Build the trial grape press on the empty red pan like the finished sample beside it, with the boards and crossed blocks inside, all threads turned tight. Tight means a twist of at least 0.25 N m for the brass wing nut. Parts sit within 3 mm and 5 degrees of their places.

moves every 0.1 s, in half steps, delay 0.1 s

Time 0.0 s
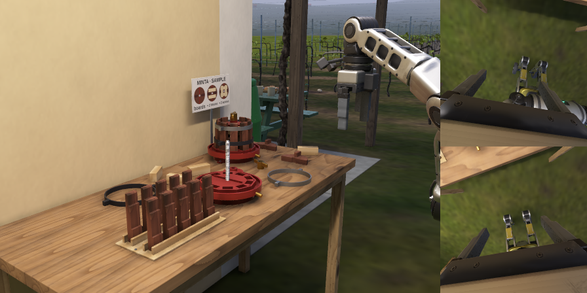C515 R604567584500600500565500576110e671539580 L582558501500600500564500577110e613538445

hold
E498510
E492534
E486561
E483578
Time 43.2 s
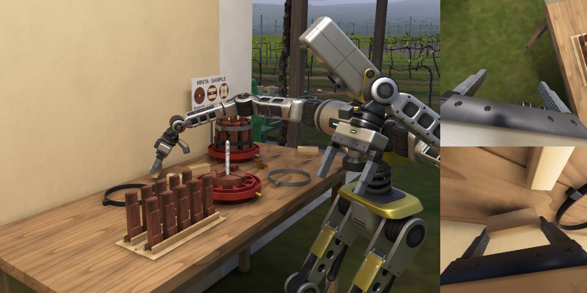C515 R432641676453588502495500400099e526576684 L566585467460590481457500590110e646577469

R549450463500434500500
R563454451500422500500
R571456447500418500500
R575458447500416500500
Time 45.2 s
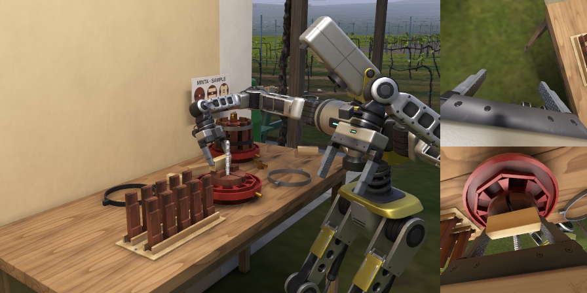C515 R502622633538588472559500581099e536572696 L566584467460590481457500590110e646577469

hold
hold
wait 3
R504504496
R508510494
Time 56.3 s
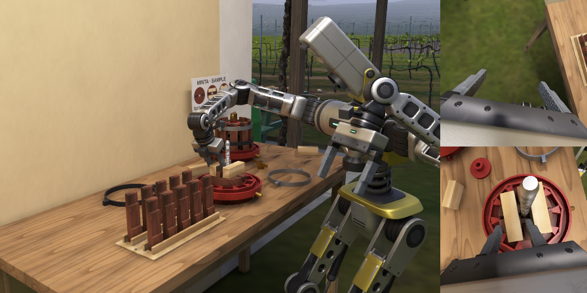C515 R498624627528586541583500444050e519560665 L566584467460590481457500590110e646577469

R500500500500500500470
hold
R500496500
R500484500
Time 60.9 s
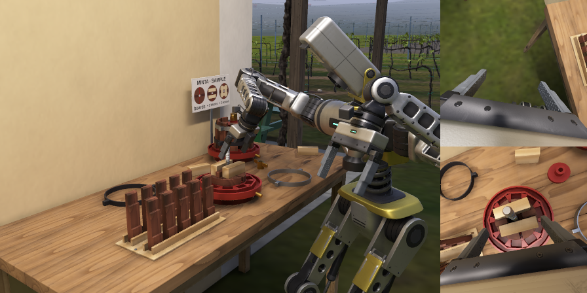C515 R512613625463587533566500575110e528550677 L566584467460590481457500590110e646577469

R502510504
hold
hold
hold
hold
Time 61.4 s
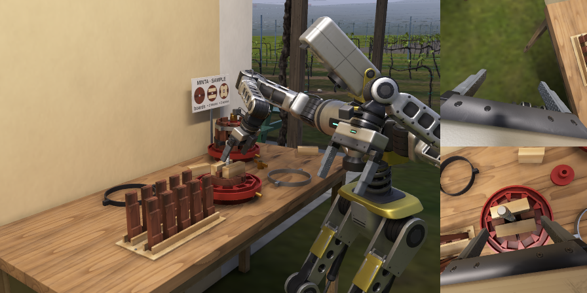C515 R512615626461586532563500578110e528552679 L566584467460590481457500590110e646577469

R500520502500498500500
R498540502
R498548502e490516494
R500544500e490512492
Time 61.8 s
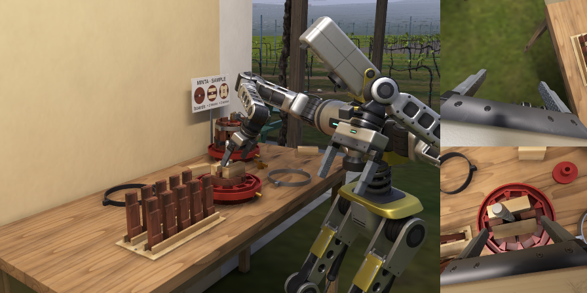C515 R512620627461586531563500578110e527554679 L566584467460590481457500590110e646577469

R502530500e494506494
R500514500
hold
hold
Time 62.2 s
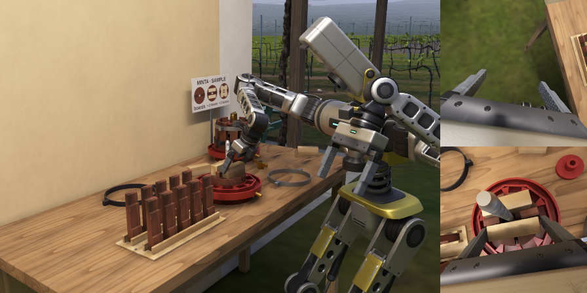C515 R512626627461586531562500578110e526556678 L566584467460590481457500590110e646577469

R500500500500500498460
R500500500500500498460
R500500500500500500460
R500500500500500500490
R500496500500500500490
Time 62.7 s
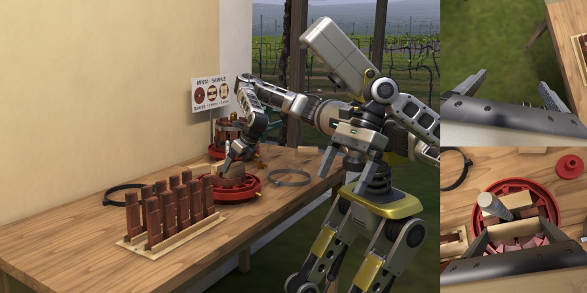C515 R512626627461587531562500578099e526556678 L566584467460590481457500590110e646577469

R500484500500500500490
R502468498
R508456492500498500500
R514456486500496500500
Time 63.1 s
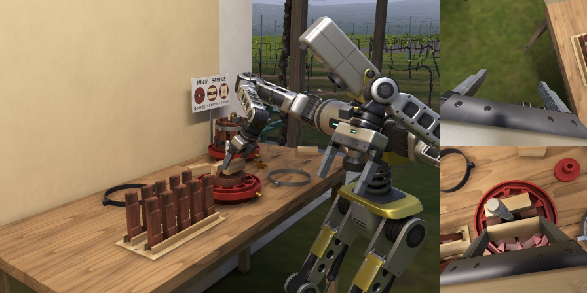C515 R513621626461587531562500578099e527554678 L566584467460590481457500590110e646577469

R510486486500494500500
R504518492
R496530500500498500500
R492524504
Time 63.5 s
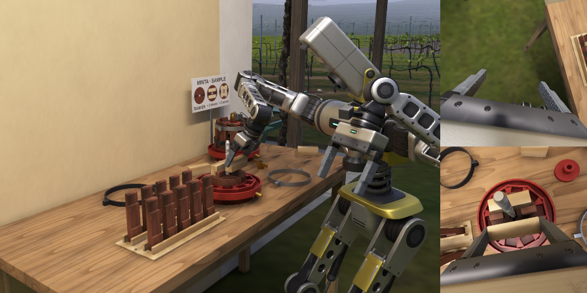C515 R514620624460587530560500580099e527553677 L566585467460590481457500590110e646577469

R492514506
R496508504
R498504502
hold
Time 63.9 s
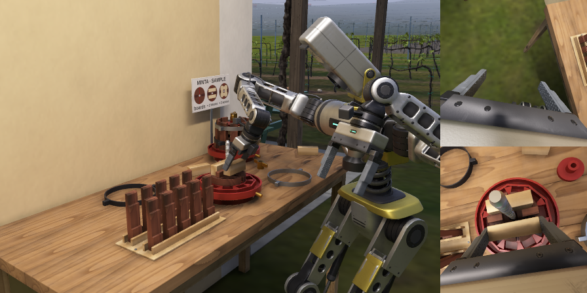C515 R513623625460587530559500580099e526555677 L566584467460590481457500590110e646577469

hold
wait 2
R498504502
R494510504
R496514504
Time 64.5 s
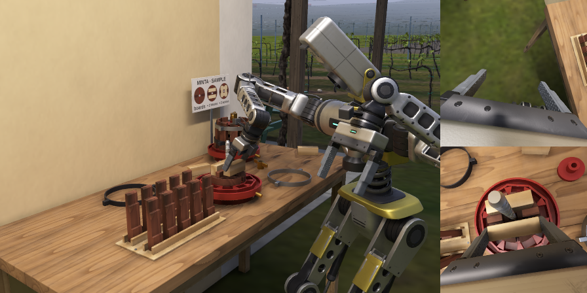C515 R512624625460587530560500580099e526555678 L566584467460590481457500590110e646577469

R498514502
R500508500
hold
R500502500500498500500
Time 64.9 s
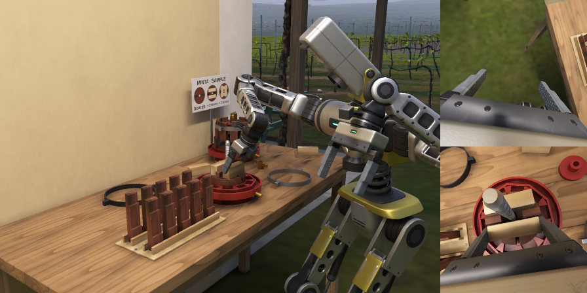C515 R512626626460587530560500580099e526556678 L566584467460590481457500590110e646577469

hold
hold
R500502500500500500510
hold
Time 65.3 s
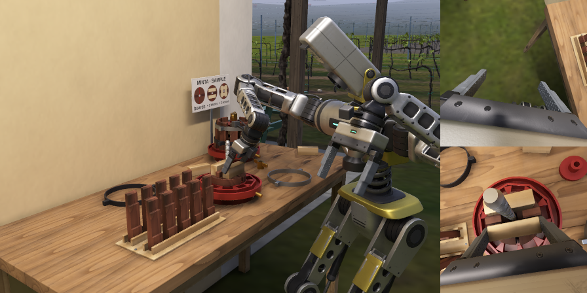C515 R512626626460587530559500581099e526556678 L566584467460590481457500590110e646577469

hold
hold
R500496500
R500478500
R500458500e512478506
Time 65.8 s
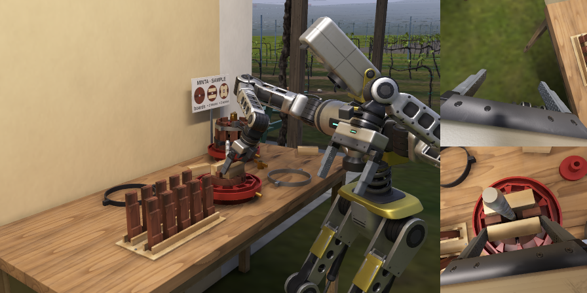C515 R512626626460587530559500581109e526556678 L566584467460590481457500590110e646577469

R502440500500506500500e514470506
R502428500498516498460e514470506
R502414502494530494460e516468504
R500402506492544492460e518466504
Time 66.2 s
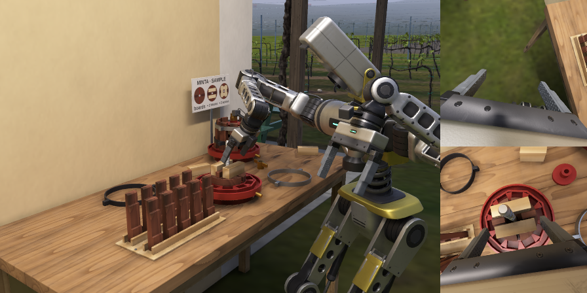C515 R512614626462587531563500577092e529551679 L566584467460590481457500590110e646577469

R482406518490550492481e520472508
R457426529488552492500e522476512
R431470543486556492500e514496516
R417514550486556494500e500520516
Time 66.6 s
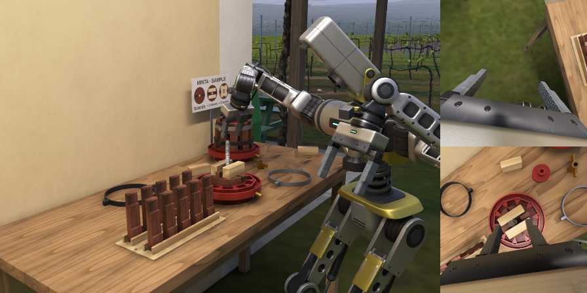C515 R508594629480592534587500550050e533545681 L566584467460590481457500590110e646577469

R415544558486554496500e494534518
R423556565486554498500e496540522
R437560573486554500500e501548530
R448562581488554502500
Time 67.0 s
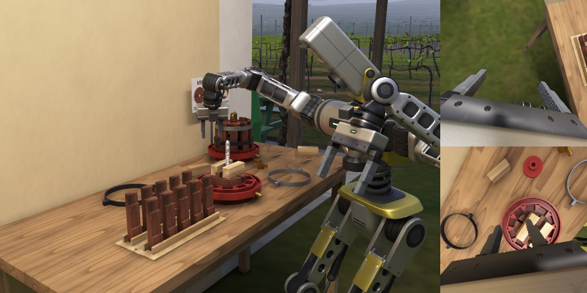C515 R491600641498596528600499510050e533551685 L566584467460590481457500590110e646577469

R464562591488554504500
R480560596486554506500
R492560598486554508500
R498558598488552508500
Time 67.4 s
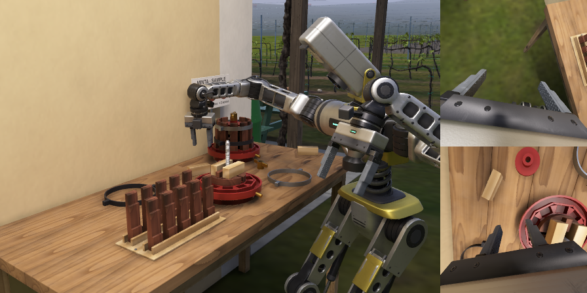C515 R482614661506598517595500469050e537561695 L566584467460590481457500590110e646577469

R500556598488552508500
R500554598488554508500
R500552590490550510500
R501550576494542510500
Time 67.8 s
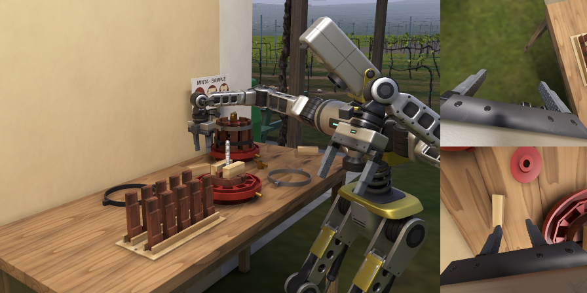C515 R482626682505600505574500433050e547573705 L566584467460590481457500590110e646577469

R499546552496530506500
R499540528498518504500
R500524512500508502500
hold
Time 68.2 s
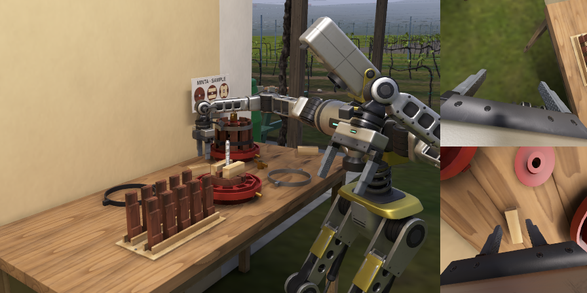C515 R482636694500600500556500417050e553578709 L566584467460590481457500590110e646577469

hold
hold
hold
R498518498
R498536496
